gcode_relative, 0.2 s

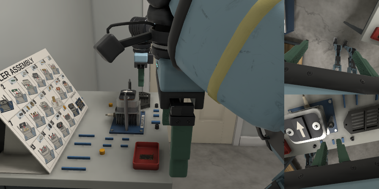R 463 -311 148, 1 0 -100, -3 -100 0, 24. L 411 286 282, 0 0 -100, 0 -100 0, 110. Base. Camera 452 575 471, 1 -92 -39, -100 -1 0

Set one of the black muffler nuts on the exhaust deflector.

T1 G91 G1 X-24.8 Y-29.8 Z-21.4
